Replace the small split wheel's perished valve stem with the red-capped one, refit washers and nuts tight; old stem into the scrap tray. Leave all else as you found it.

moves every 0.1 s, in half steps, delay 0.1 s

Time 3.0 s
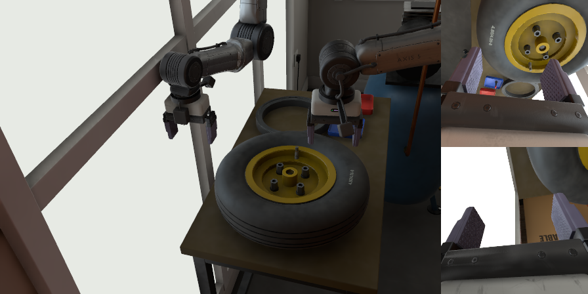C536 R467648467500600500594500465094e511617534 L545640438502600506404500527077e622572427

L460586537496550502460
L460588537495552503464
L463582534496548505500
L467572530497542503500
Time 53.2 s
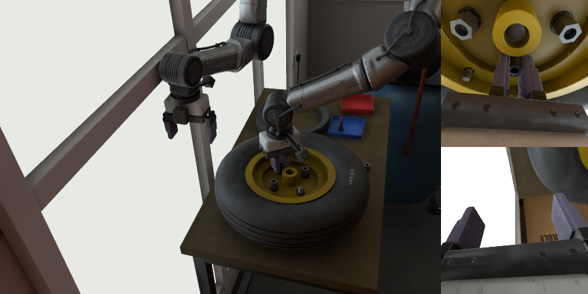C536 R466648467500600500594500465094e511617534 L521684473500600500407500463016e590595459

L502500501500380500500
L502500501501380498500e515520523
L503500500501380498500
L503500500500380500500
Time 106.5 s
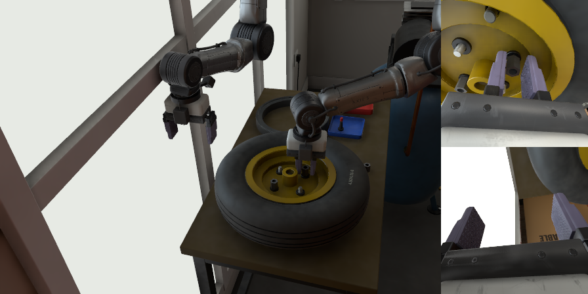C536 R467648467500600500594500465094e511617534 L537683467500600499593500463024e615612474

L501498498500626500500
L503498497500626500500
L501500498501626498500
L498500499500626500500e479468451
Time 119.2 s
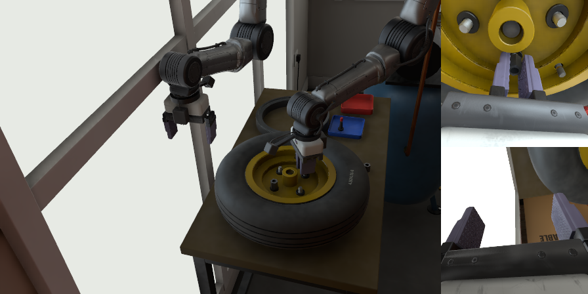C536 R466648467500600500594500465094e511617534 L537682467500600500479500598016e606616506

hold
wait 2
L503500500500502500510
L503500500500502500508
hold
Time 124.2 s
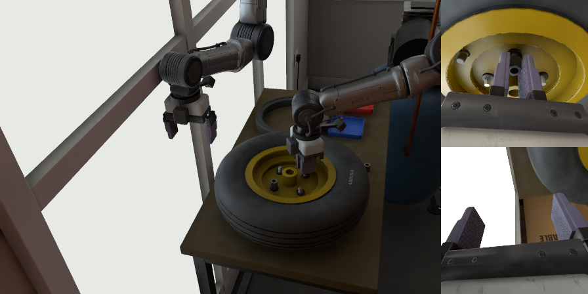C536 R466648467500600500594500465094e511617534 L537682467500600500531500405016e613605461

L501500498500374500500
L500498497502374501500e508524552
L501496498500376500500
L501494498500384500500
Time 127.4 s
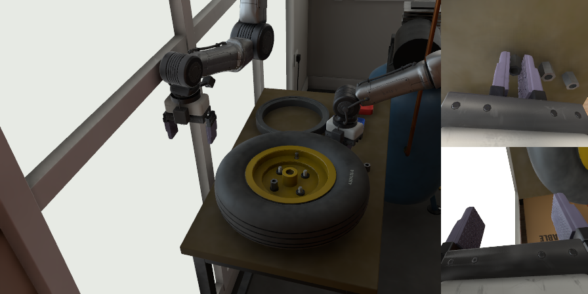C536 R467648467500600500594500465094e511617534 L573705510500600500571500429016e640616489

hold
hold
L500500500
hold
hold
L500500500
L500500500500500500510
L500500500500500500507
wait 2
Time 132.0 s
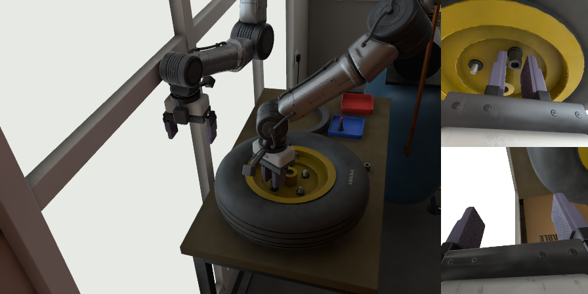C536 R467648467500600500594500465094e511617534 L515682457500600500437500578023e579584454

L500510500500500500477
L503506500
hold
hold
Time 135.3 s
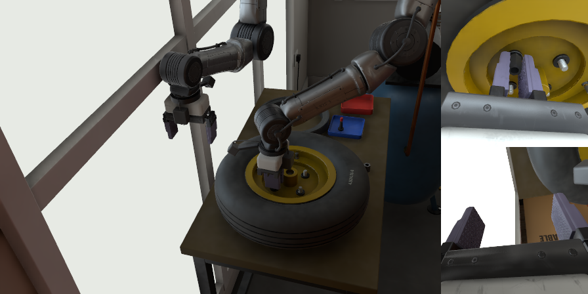C536 R466648467500600500594500465094e511617534 L515683457500600500534500594016e587602473

hold
L502502501500500500500
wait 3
L500502500500502500510
L500502500500502500508
hold
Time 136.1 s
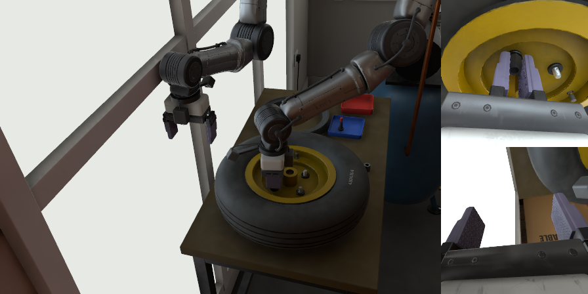C536 R466648467500600500594500465094e511617534 L515683457500600500520500598016e587602474

hold
hold
L499498502
L499498502500508500500
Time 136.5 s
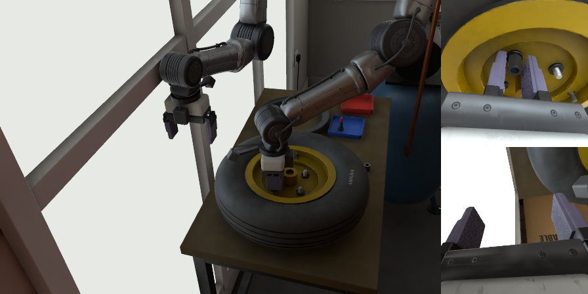C536 R467648467500600500594500465094e511617534 L515684457500600500521500598024e587602474

L499500502500548500500e500490487
L499500502499592502500
L501500498500618500500
L504500495500624500500
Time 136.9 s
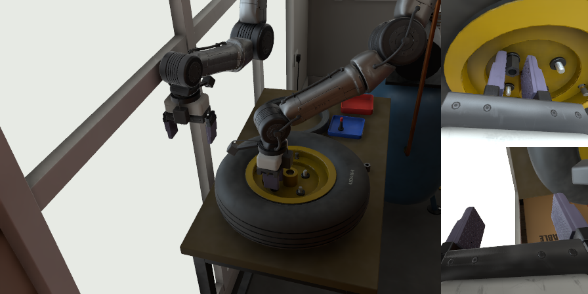C536 R466648467500600500594500465094e511617534 L515683458500600500550500586024e587601472

L500500497500624500500e496484473
L500500497500622500500
L500500494500622500500
L498500499500622500500
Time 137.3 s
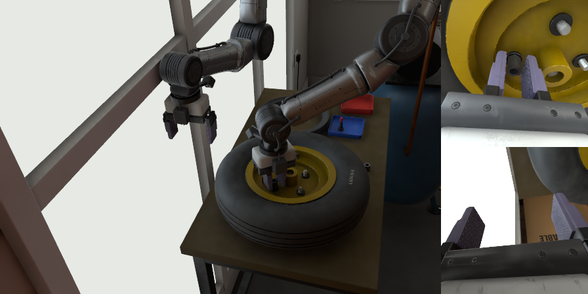C536 R467648467500600500594500465094e511617534 L515684457500600499599500516024e586598467

L497498500500624500500
L497498500501624498500e489482482
L497500500501622498500
L497500500500622500500
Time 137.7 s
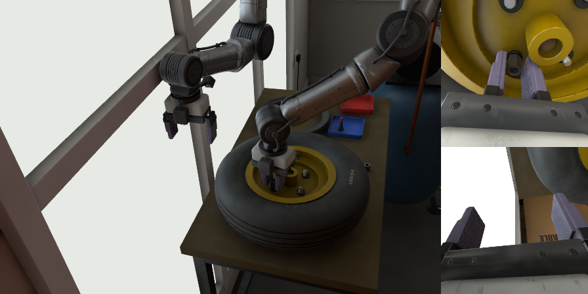C536 R467648467500600500594500465094e511617534 L515683457500600500576500435024e585596464

L499500504500622500500
L500500503500624500500e492484485
L500500503500622500500
L503500500500622500500
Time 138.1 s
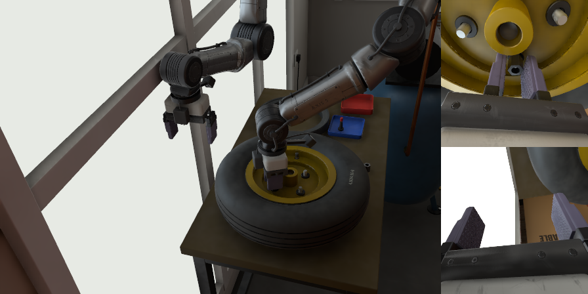C536 R467648467500600500594500465094e511617534 L514684457500600500499500400024e583593461

L504500501500622500500
L504500498500622500500
L501500498500622500500e491484489
L500500497500624500500
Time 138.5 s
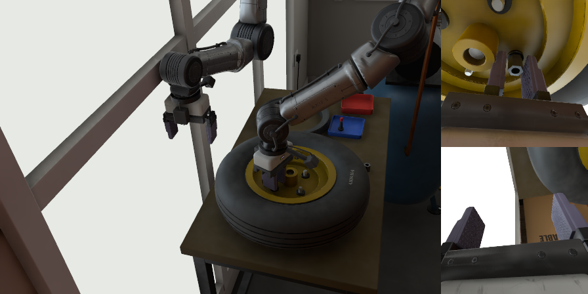C536 R467648467500600500594500465094e511617534 L515684457500600500423500436024e582591459

L500498497500624500500
L500500500500622500500
L499500502500622500500
L500500503500616500476e490488494
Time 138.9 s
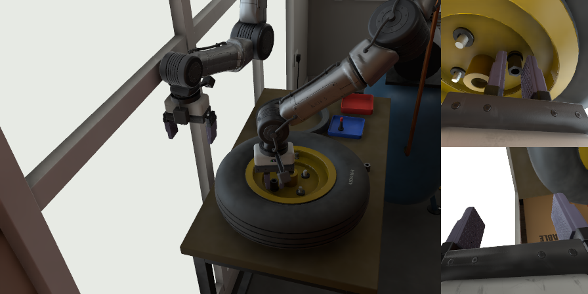C536 R467648467500600500594500465094e511617534 L515683457500600500402500518024e581588457

L502500501500574500500
L500498500500530500500
hold
hold
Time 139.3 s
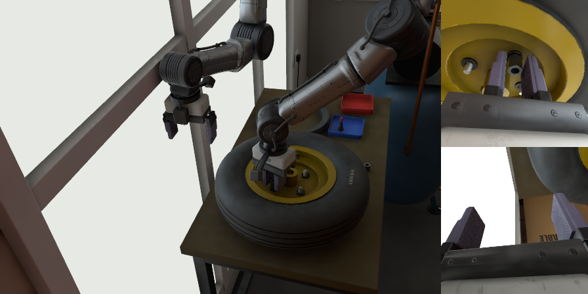C536 R467648467500600500594500465094e511617534 L515683457500600500426500567024e579586456

hold
L500502500500492500500
L500500500500450500500
L500500500500404500500
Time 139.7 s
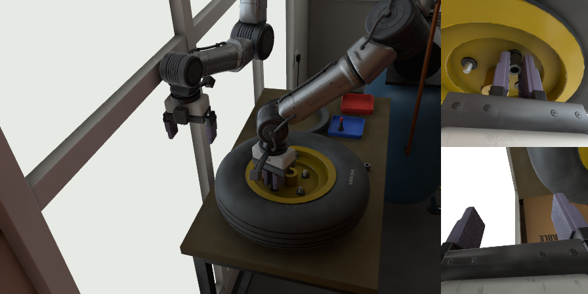C536 R467648467500600500594500465094e511617534 L515683457500600500425500566016e579586457

L500500500500378500500
L501500498500374500500e506508505
L501500498500372500500
L501500498500372500500
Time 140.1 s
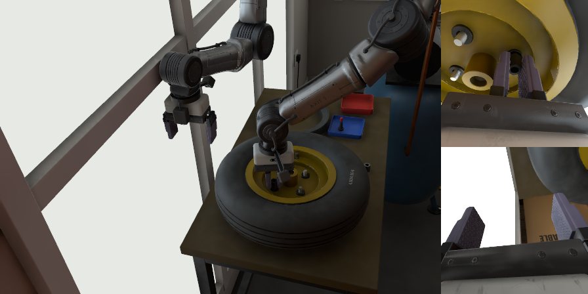C536 R466648467500600500594500465094e511617534 L515683457500600500400500495016e581588458

L501500498500372500500
L503500500500374500500e509512505
L503500500500374500500
L503500500500374500500
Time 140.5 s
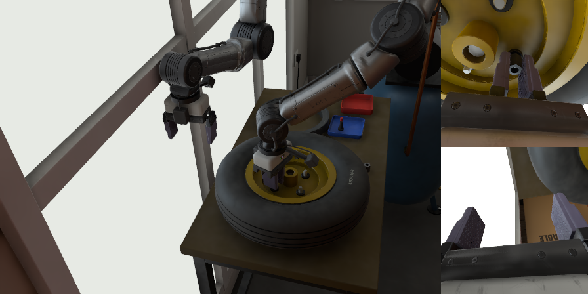C536 R466648467500600500594500465094e511617534 L515683457500600500442500419016e582591460

L503500500500374500500
L504500501500374500500e509512508
L504500501500372500500
L504500501500372500500
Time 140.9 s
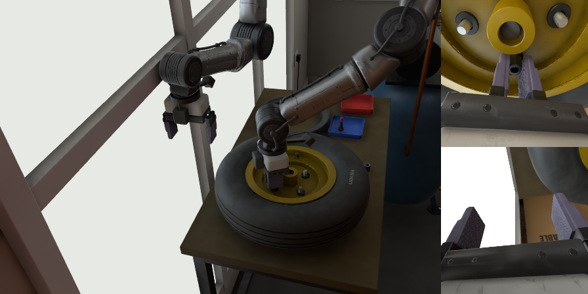C536 R466648467500600500594500465094e511617534 L515683457500600500527500404016e584594462

L503500503500374500500
L503500503500374500500e510514513
L503500503500374500500
L503500503500374500500
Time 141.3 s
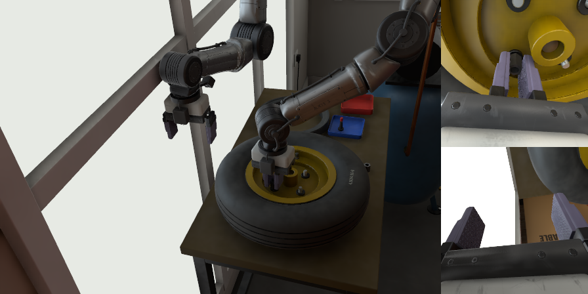C536 R466648467500600500594500465094e511617534 L515683457500600500592500461016e586597465

L503500503500372500500
L502500504500372500500e504512520
L500500503500374500500
L500500503500374500500
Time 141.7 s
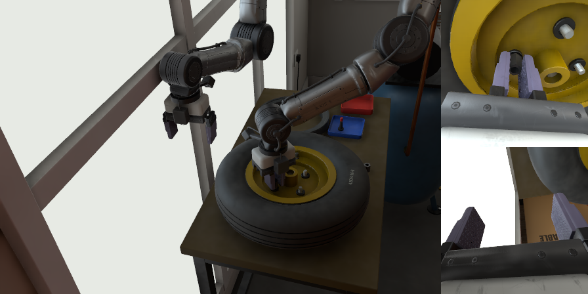C536 R466648467500600500594500465094e511617534 L515683457500600500587500549016e587600469

L500502503500374500500
L500502503500382500500e502510520
L502502501500424500500
L500502500500470500500
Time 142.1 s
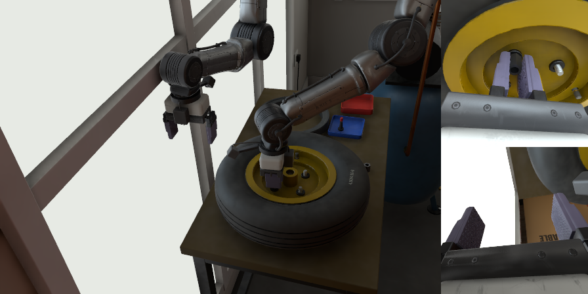C536 R467648467500600500594500465094e511617534 L515683457500600500519500598016e587602474

L500502500500494500500
hold
hold
hold
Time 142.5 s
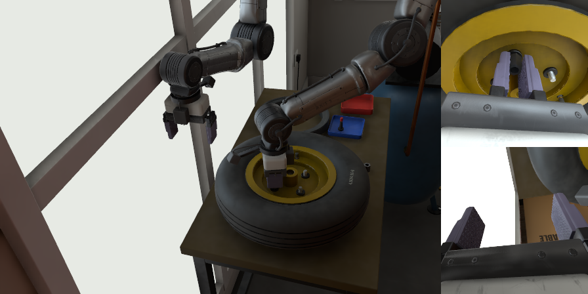C536 R467648467500600500594500465094e511617534 L515683457500600500504500600016e587602474

L500502500500502500510
L500502500500502500508
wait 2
L499498502500510500500
L497498500500550500500
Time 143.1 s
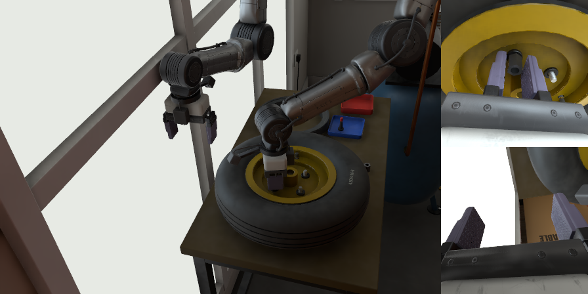C536 R467648467500600500594500465094e511617534 L515683457500600500505500600024e587602474

L497500500500592500500
L500500500500616500500
L500500500500622500500e501488474
L501500498502624501500
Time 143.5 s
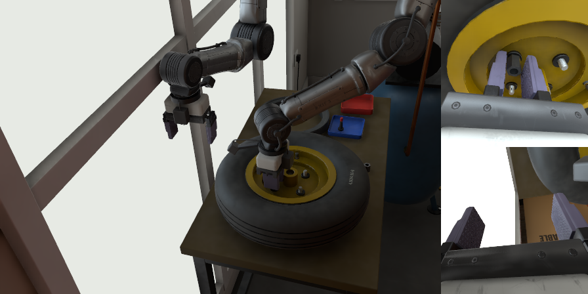C536 R466648467500600500594500465094e511617534 L515683457500600500546500589024e587601472

L501500496500624500500
L501500498500622500500
L498498499500622500500e493482478
L498500499502622501500
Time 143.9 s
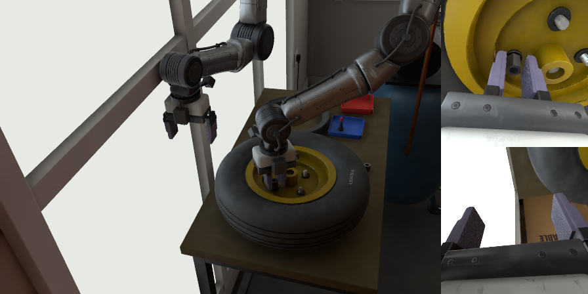C536 R467648467500600500594500465094e511617534 L515683457500600500599500511024e587599467

L498500496500624500500
L497500500500622500500
L495498503500622500500e486482486
L496498502500622500500
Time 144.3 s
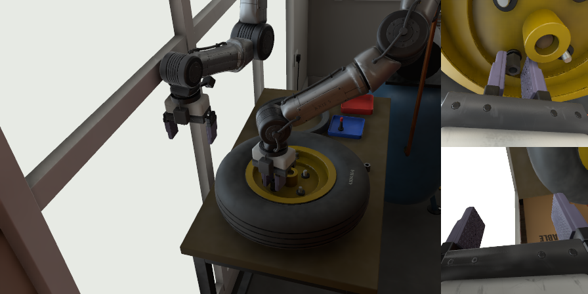C536 R467648467500600500594500465094e511617534 L515683456500600500572500431024e585596464

L500500500500624500500
L502500504500624500500
L502500504500622500500
L503500500500622500500e492484485
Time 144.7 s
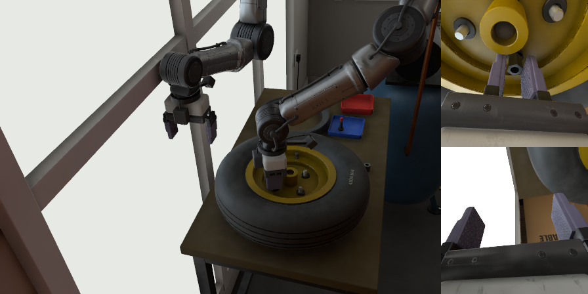C536 R467648467500600500594500465094e511617534 L514683457500600500493500400024e583593461

L503500500500624500500
L501500498500624500500
L503500500500622500500
L501500498500622500500
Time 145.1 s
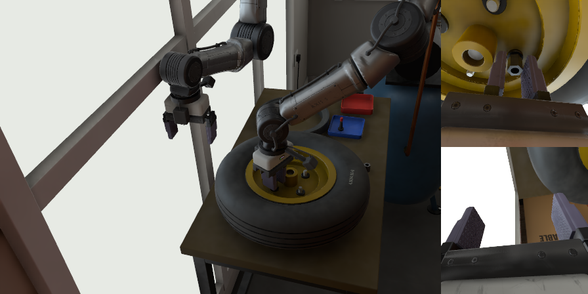C536 R467648467500600500594500465094e511617534 L515683457500600500419500441024e582590459

L501500498500622500500e491486489
L498500499500624500500
L499498502500616500476
L501500498500574500500
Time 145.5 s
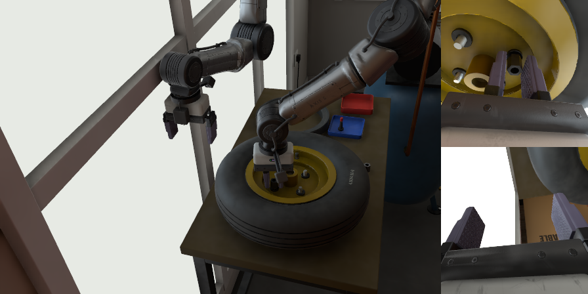C536 R466648467500600500594500465094e511617534 L515683457500600500403500524024e580588457

L500500500500530500500
hold
hold
hold
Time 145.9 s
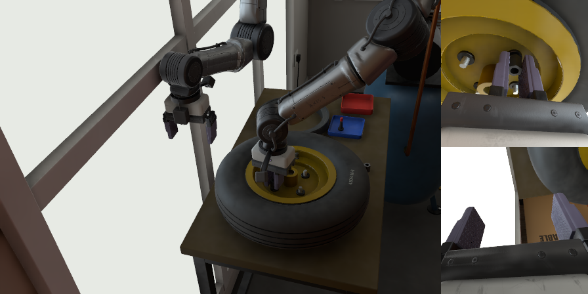C536 R466648467500600500594500465094e511617534 L515683457500600500416500555017e580587457

L500500500500492500500
L500500500500452500500
L500498500500406500500e506504500
L500498500500382500500
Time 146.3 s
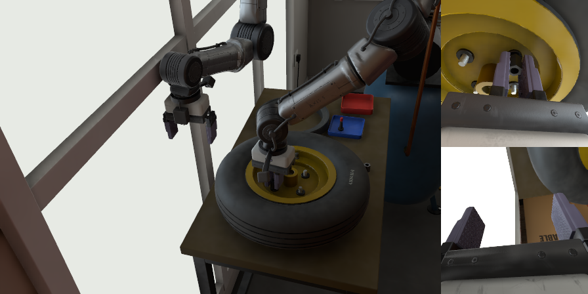C536 R467648467500600500594500465094e511617534 L515683457500600500410500543016e580587457

L500498500500378500500
L500498500500376500500
L503498500500378500500e509508505
L503498500500378500500
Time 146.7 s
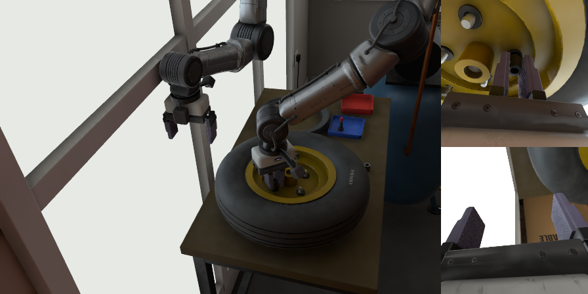C536 R466648467500600500594500465094e511617534 L515683457500600500408500461016e582590458

L503498500500376500500
L503498500500376500500
L503500500500378500500e508512506
L503500500500378500500
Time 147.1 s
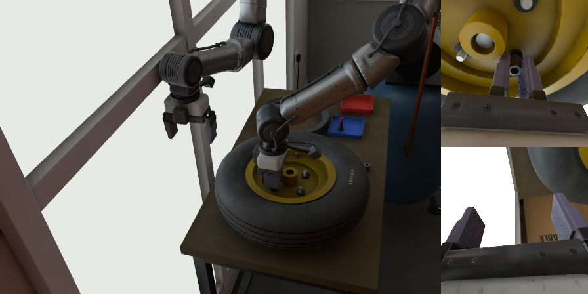C536 R466648467500600500594500465094e511617534 L515683457500600500471500404016e583592460

L503500500500376500500
L503500500500376500500
L502500501501376498500e508512512
L502500501501376498500
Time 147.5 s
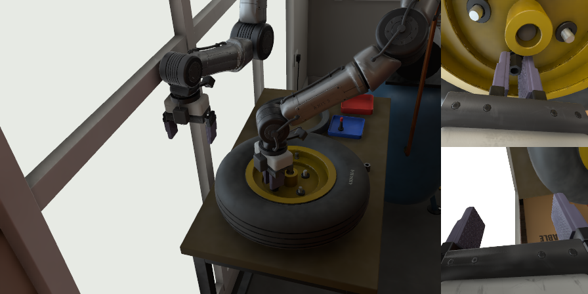C536 R466648467500600500594500465094e511617534 L515683457500600500554500416016e585595463

L502500501500378500500
L502500501500378500500
L502500501500378500500e507512516
L502500501500376500500
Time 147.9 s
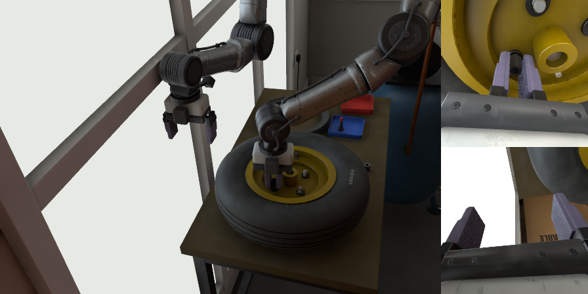C536 R466648467500600500594500465094e511617534 L515683457500600500599500488016e586598466

L502500501502376501500
L502500501502376501500
L502500501500378500500e503510521
L502500501500378500500
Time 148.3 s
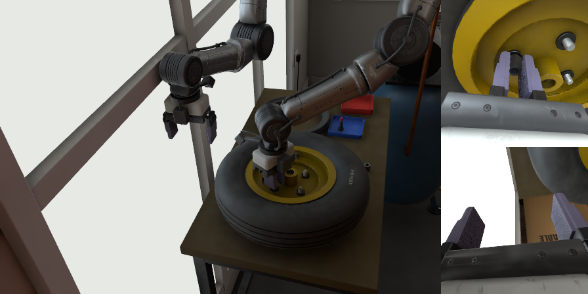C536 R466648467500600500594500465094e511617534 L515683457500600500573500569016e587601470

L502500501502386501500
L502500501500424500500
hold
hold
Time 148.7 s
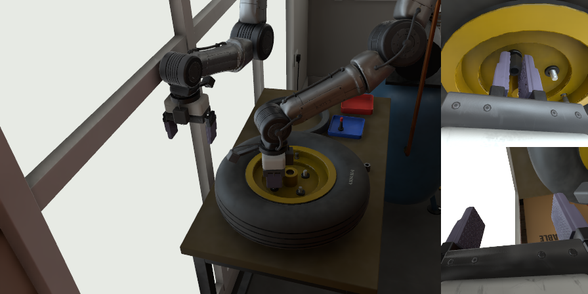C536 R466648467500600500594500465094e511617534 L515683457500600500507500600016e587603475

hold
hold
L502500501500500500510
L502500501500500500508
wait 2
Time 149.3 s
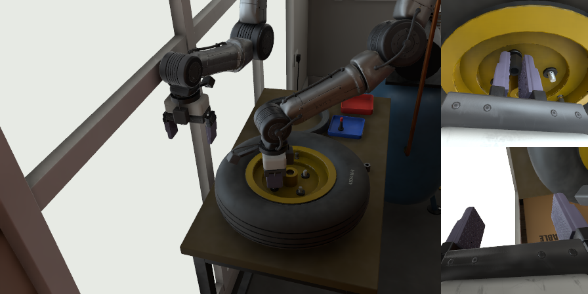C536 R466648467500600500594500465094e511617534 L515683457500600500504500600020e587603475

L500500500500510500500
L497498500502550501500
L497498500500592500500e497488476
L498500499500616500500
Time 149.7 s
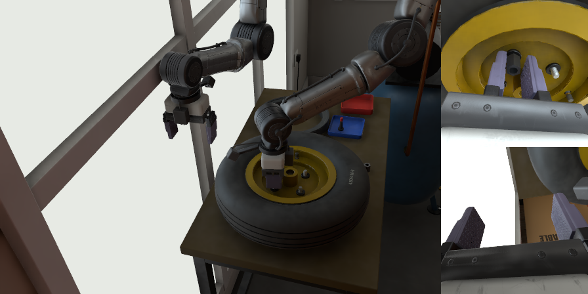C536 R467648467500600500594500465094e511617534 L515683457500600500527500596024e587603474

L503500497500622500500
L504500495500624500500
L501500498500624500500e496484473
L498500499500624500500
